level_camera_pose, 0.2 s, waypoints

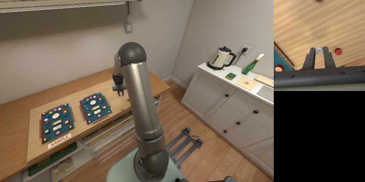R -133 629 569, 0 100 0, 98 0 19, 19. Base. Camera 699, 0 72 70, 100 0 0
R467657392500600500598500519019 B500500500

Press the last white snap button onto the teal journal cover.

R439657384500600500599500514000
